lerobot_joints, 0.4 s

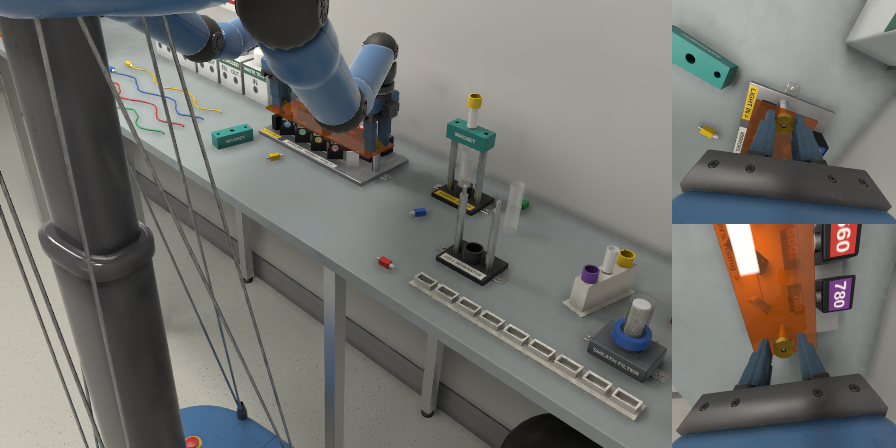R joints -21 40 55 0 -95 118, 621 -5 84, 0 -1 -100, 99 -11 0, 36. L joints 11 46 44 0 -90 -99, 670 334 83, 0 0 -100, 100 4 0, 26. Torso joints 757. Base. Camera -565 -799 824, 65 50 -56, 61 -79 0
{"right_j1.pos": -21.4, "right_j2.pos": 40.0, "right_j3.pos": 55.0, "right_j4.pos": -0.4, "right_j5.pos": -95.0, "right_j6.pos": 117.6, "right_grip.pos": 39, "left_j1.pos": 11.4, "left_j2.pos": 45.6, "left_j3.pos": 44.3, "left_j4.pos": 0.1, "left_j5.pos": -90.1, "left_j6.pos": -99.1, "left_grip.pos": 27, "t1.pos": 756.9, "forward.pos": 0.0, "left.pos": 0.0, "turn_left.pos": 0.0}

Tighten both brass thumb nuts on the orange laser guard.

{"right_j1.pos": -21.4, "right_j2.pos": 40.0, "right_j3.pos": 55.0, "right_j4.pos": -0.4, "right_j5.pos": -95.0, "right_j6.pos": 117.6, "right_grip.pos": 39, "left_j1.pos": 11.4, "left_j2.pos": 46.0, "left_j3.pos": 43.8, "left_j4.pos": 0.0, "left_j5.pos": -89.9, "left_j6.pos": -99.1, "left_grip.pos": 38, "t1.pos": 756.9, "forward.pos": 0.0, "left.pos": -0.2, "turn_left.pos": 0.0}
